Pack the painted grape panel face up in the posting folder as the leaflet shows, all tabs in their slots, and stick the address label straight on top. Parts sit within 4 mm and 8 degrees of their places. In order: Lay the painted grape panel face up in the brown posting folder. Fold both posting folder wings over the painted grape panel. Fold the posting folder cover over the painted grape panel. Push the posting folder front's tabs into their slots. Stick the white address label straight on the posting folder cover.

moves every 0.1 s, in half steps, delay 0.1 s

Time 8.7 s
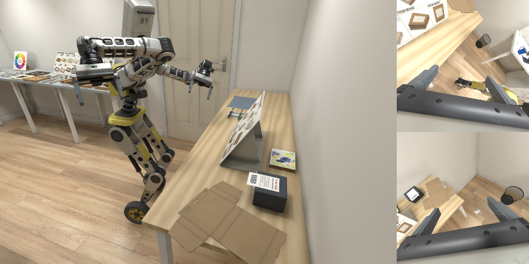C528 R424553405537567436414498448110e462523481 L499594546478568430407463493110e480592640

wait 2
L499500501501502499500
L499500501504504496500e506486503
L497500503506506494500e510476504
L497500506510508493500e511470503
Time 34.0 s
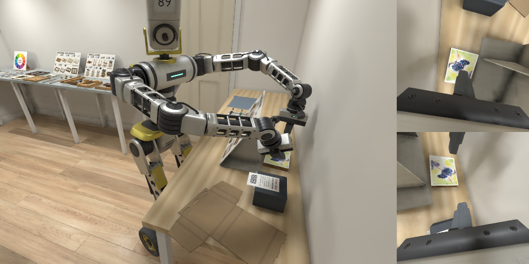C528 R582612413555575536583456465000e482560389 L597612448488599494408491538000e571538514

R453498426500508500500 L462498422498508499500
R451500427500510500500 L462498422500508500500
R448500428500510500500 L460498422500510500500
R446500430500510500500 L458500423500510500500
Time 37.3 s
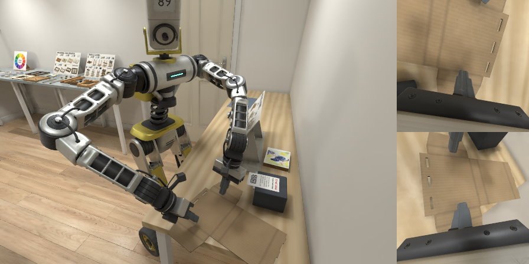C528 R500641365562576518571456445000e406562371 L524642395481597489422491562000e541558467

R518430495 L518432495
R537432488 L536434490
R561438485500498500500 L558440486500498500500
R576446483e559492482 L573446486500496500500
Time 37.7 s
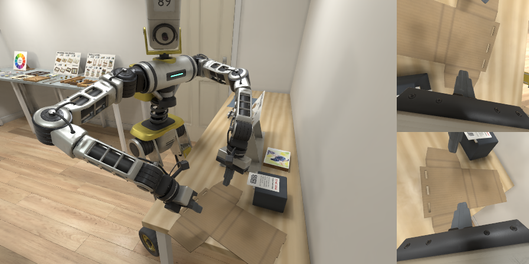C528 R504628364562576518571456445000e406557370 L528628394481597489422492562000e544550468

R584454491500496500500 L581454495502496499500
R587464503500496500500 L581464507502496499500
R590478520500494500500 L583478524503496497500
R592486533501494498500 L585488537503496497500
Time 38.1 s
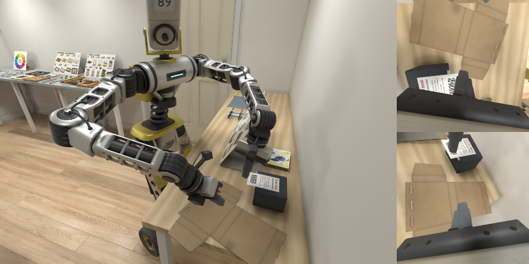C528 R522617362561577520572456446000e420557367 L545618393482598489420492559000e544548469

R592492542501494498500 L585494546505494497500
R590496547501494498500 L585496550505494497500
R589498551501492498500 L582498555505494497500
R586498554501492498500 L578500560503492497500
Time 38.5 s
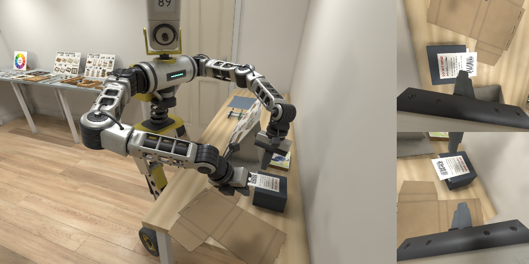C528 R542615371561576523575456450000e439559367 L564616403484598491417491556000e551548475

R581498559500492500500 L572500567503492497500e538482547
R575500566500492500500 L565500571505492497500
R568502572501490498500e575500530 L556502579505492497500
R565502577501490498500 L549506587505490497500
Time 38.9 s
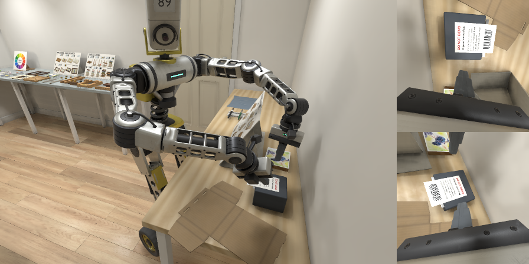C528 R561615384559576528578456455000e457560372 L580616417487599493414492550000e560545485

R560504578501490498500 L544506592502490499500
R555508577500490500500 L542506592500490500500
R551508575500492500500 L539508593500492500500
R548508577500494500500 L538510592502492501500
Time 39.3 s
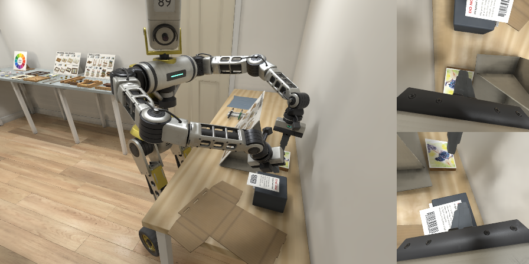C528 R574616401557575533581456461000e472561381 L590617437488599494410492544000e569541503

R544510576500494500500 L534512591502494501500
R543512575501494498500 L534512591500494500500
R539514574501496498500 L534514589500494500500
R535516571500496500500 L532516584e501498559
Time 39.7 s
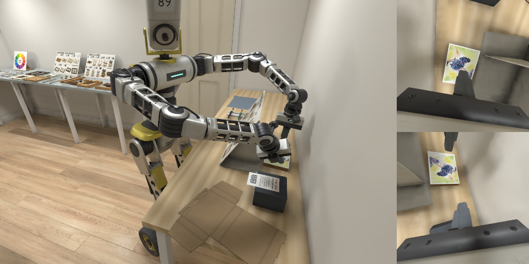C528 R585619418555575536583456465000e484563392 L598620457489599493408492539000e572540520

R527522558 L525524570502498501500
R517530542 L518530553
R506538529 L513538539
R498542522500502500500 L512542529500502500500
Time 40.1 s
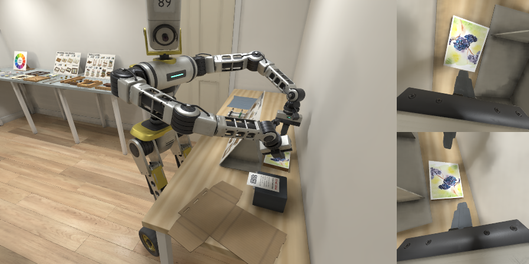C528 R591624431554575537583456467000e491566402 L604625473489599494407492537000e573542531

R493544517500504500500 L511544520500504500500
R492548514 L508546515500504500500
R492548514500504500500 L505548510500504500500
R490546514500504500500 L504546509
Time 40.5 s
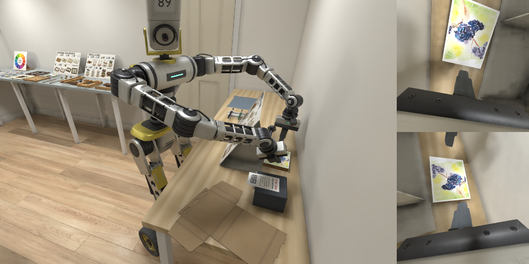C528 R590633435555575536583456465000e491571405 L607634478488599494408492539000e573547531

R493528508 L503528505500502500500
hold
hold
hold
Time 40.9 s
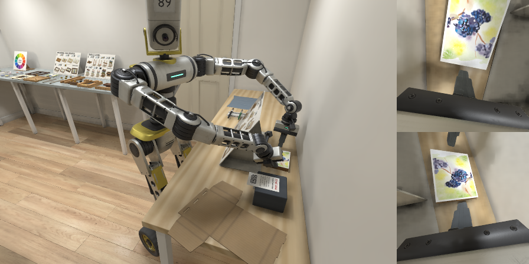C528 R588640437556575535582456464000e490575407 L607641479488599494409491540000e573551530

R501510502 L500510500
R501522504500502500500 L500520500501500502500
R502526507 L501522498
R503522505 L499520496
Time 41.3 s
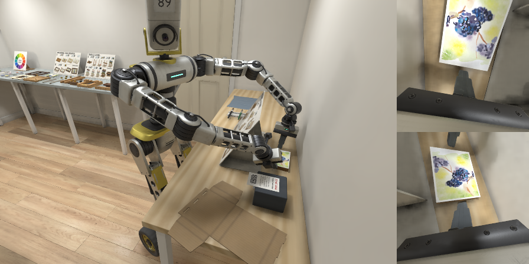C528 R588643438556575535582456463000e491576409 L607644479487599495409490541000e573552529

R502514507 L498514493
R504506507 L495508490
R506502508 L494502484
R505502510 L491502481
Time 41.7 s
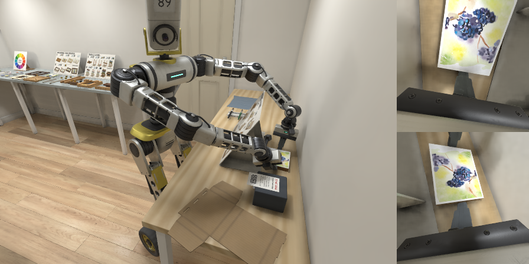C528 R589645439556575535582456463000e491578412 L606646477487599495409490540000e573555527

R504500514 L491500481
R504498522 L491498481
R506492523 L493492481
R506486523502496499500 L493486481495500503500
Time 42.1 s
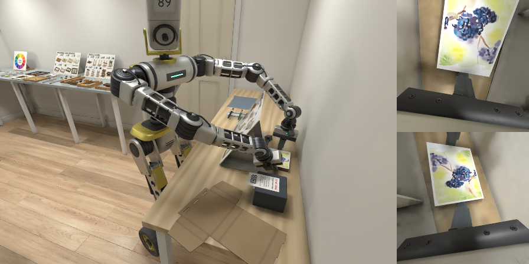C528 R590646438556576533582456463000e492578413 L606646477488599497409490540000e573555525

R506478521502494499500 L494480479495498503500
R506472521 L494472479
R509468519505492497500 L494468479495498503500
R509466519 L494466477493496502500
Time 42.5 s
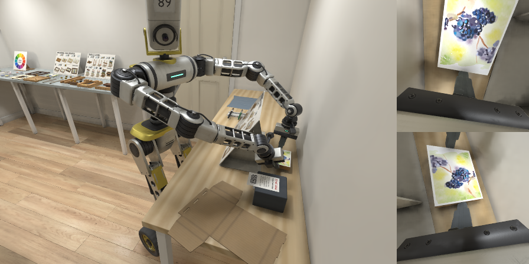C528 R591642438556576533582456464000e493576412 L606642476487599497408489539000e573553526

R509468519504494499500 L496466478
R506472521504494499500 L494470479493498502500
R506482523504494499500 L493482481
R503492524
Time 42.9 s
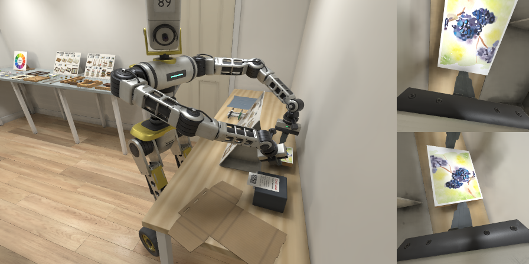C528 R592636437555576535583456466000e493573411 L607637476488599496407490536000e573550527

hold
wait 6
R504496528 L492494477
R506496531 L489494472
R505490533 L490490470
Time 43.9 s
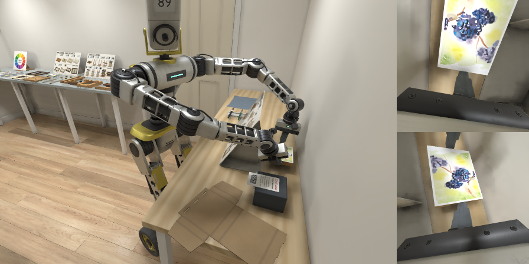C528 R592636437555576535583456466000e493573412 L607637476488599497407490536000e573549527

R503484532505494497500 L488482469493500502500e501486490
R504476530 L488474469
R504470528505492497500 L489468467491498502500
R506468529 L489466467
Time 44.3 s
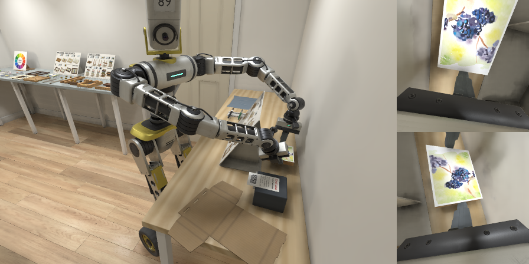C528 R593634436555576534583455467000e493571411 L606634475488599498407490535000e573547526

R506470529506492500500 L489466467493498504500
R503480532 L490478470
L491488472491500502500
hold
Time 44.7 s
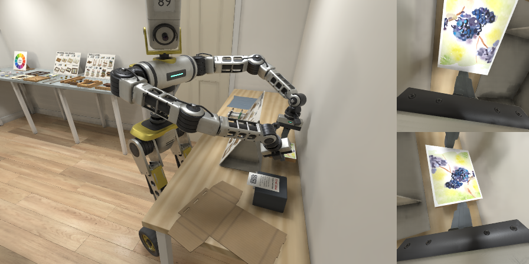C528 R593629434554577535584456468000e494569409 L606630474487599498406489533000e573545527

hold
R501488532 L488486469
R500480527507494498500 L485478464
R500472521 L485470460491500504500
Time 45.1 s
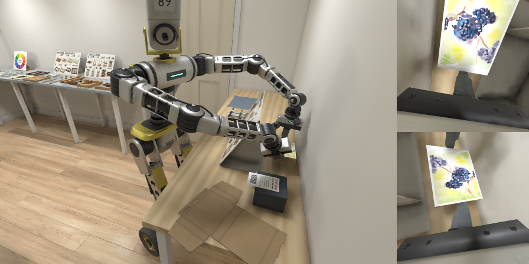C528 R593628434554577535584456468000e493568409 L606629473488599498406490533000e573544527

R499466518507492498500 L483464458
R498460514 L482456453491498502500
R496456507505492497500 L478452448
R490456499 L476454439
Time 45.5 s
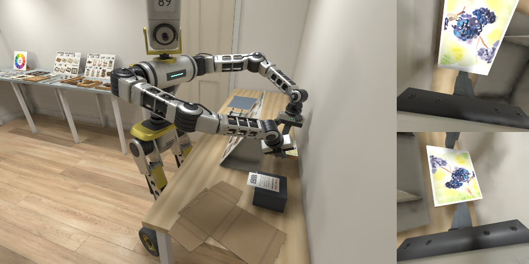C528 R592622430553576536584456469000e492565404 L605623470488599497406489532000e573541526

R483462493 L472458431
R478472483506498500500 L467468420491504504500
R471482473506500500500 L464476410491506504500
R465488465507502498500 L458484400493510502500
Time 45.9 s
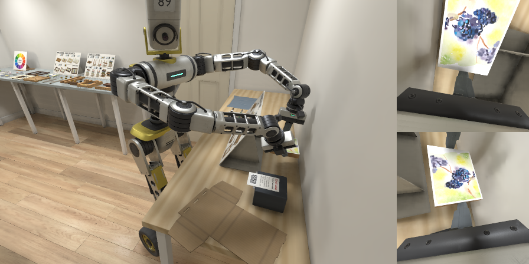C528 R588614421554577536584455469000e487561395 L601615460488599497406490532000e572538520

R462492460507504498500 L455488397491510502500
R460494457507504498500e456496458 L453490397491510504500
R460496459507504498500e459494461 L451490398491512504500
R458496458506504500500e452500465 L449492397491512504500
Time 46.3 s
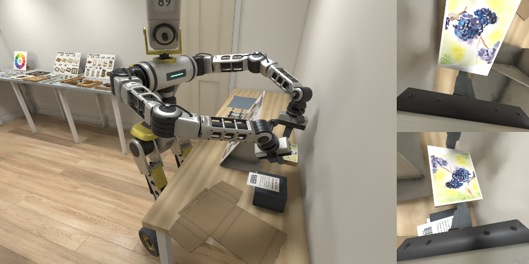C528 R578613406556576533582455464000e476559384 L594614444488599498408489538000e570539506

R458496458504504499500e451502469 L448494399493512504500
R458498458505506497500 L446494401493512504500
R456500460505506497500 L441494401491512504500
R452498463505504497500 L438496405491510504500
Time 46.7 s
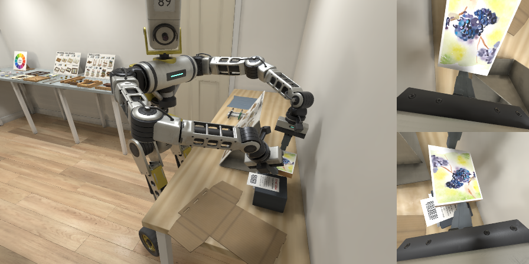C528 R567612390558576528579455458000e464558375 L586613427487599499412489545000e563543490

R452498465505504497500 L435496410493510504500
R448498470504504499500 L427496416493510504500
R443500475504502499500 L421498422490510505500
R439498480505502497500 L416498430490508505500
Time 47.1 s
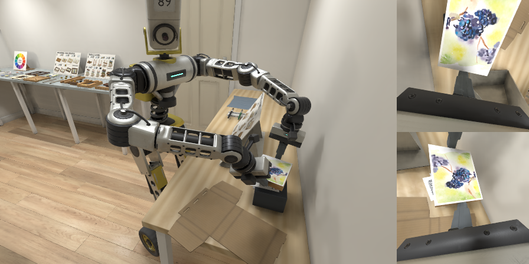C528 R554613376560576524576455452000e450558369 L576613412488599500415489551000e552547476

R437500481505502497500 L413498433490508507500
R434500483505500497500 L408498436490506507500
R434500485505500497500 L407500439490506507500
R434502489505500497500e438496498 L408502444490506507500
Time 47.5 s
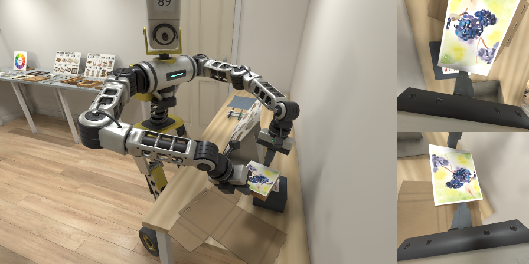C528 R538613367561576521573455449000e434557367 L561613401486599498417490555000e544548469

R438506492505500497500e441494501 L409506448490506507500
R442514500 L412512458490506507500
R445524509504498499500 L416520467489504509500
R453532519504500499500 L421530479e499498498
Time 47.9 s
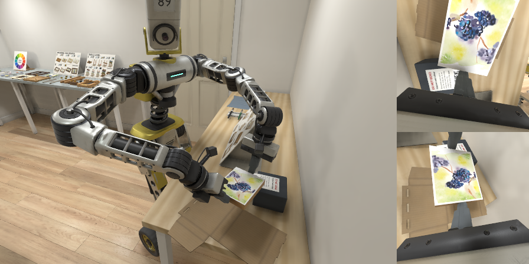C528 R521615360562576519571455446000e419556367 L546616393485599496420490559000e539549465

R457540527 L426538489491504508500e503502503
R459546534 L429542494491504508500
R462550537505498497500 L432546499491502510500
R468550539 L435546500491502508500
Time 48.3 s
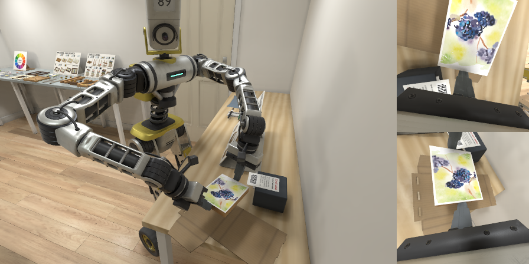C528 R508623361562576518571456445000e409557369 L534624393483598494421490560000e540550466

R473550536 L440546499492502506500
R484548533 L452542494
R498544529 L465540492
R507542525 L474538488
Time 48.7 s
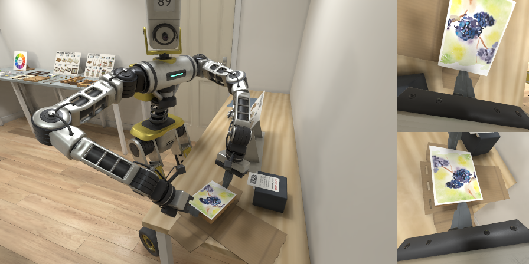C528 R500634364562576518570456444000e404558371 L526635396482598493422490561000e540554466

R512538524 L479534487
R514524523 L479520486
hold
hold
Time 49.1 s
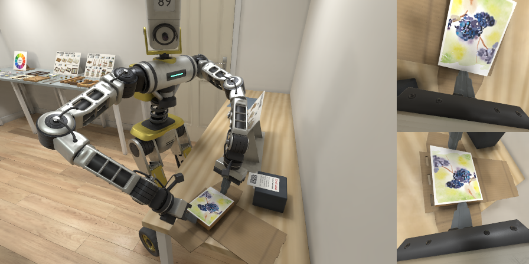C528 R499641364562576518570456444000e405561371 L525643396482598493422490561000e538559466

hold
R516506523503494497500 L481502488492498506500
R518510524503492497500 L478506489491496508500
R518510524505492497500 L478508491491496508500
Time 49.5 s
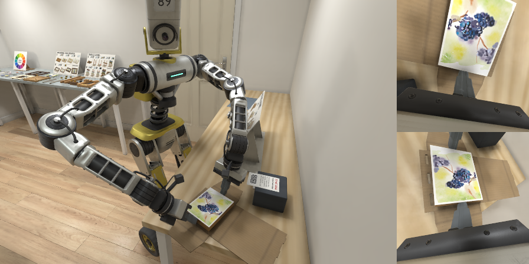C528 R499642364562576518571455445000e406562371 L525644396482598492421490560000e539560466

R517510522505492497500 L478506489491496508500
R511506518 L484502491
R507502512 L492500493
R502500507 L497498497
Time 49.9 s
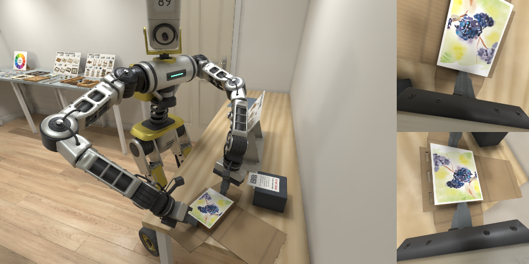C528 R499644364562576520572455446000e407563371 L524645396480597489420490559000e540560467

R500500500 L500498500
R495500494 L505498506
R492500491 L508500509498500501500
R495498494 L507500506
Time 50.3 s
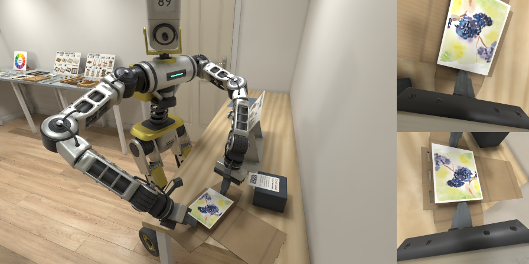C528 R498644363562575522572456447000e407564371 L525645397478597488420490559000e542560468

hold
hold
R500500494500502500500 L507502498489502486500
R500502492500504500500 L513504498480504475500
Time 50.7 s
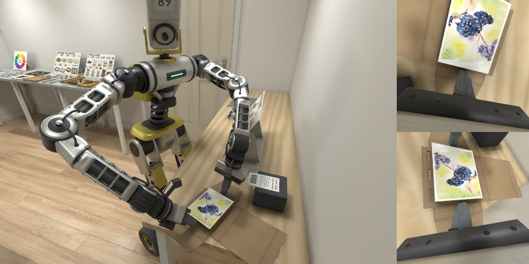C528 R498644363562575522572456447000e406564372 L526645397479597486420492559000e543560469

R500506492502506501500 L511506497480504475500e513476506
R500510494 L509510496483504480500e510496507
R501512496500502500500 L505512497491504489500e505506506
R500512500 L500512500e501510504
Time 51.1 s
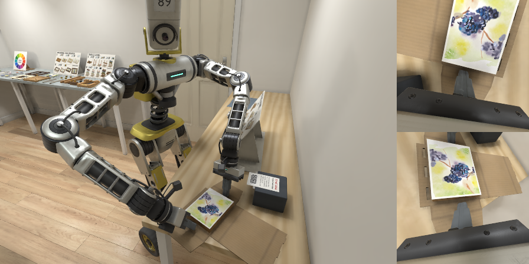C528 R498645361563575520570456444000e407565372 L528647397495596473422513562000e546555471

R497512503 L497512503e501508504
R491512508 L493512510502498501500e503506503
R484510518501498502500 L484512520502498501500
R475510528 L475512530e508500507
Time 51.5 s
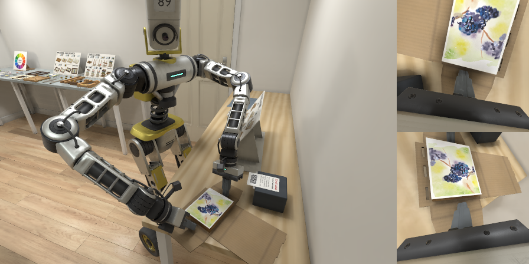C528 R497646361564574519569455444000e406565372 L527647397496596471422515561000e547556471

R471510535 L468512537504498501500e511502512
R468512538501496502500 L463512539e510502509
R465512540 L462514543503498503500e508496507
R462512543501496504500 L462514545503498503500
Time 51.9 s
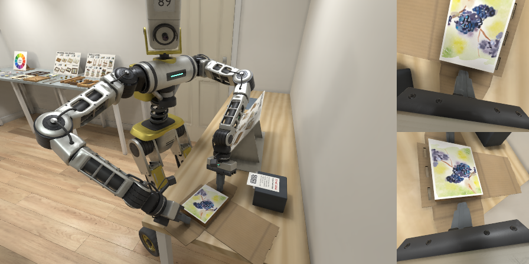C528 R492645367564574520570454445000e402563373 L522646404497596471422516560000e549554473

R464512544503496505500 L462514545504498501500
R467510542503496503500 L462512543504496501500
R468510537503496503500 L466514536
R471512533503496503500 L470512533
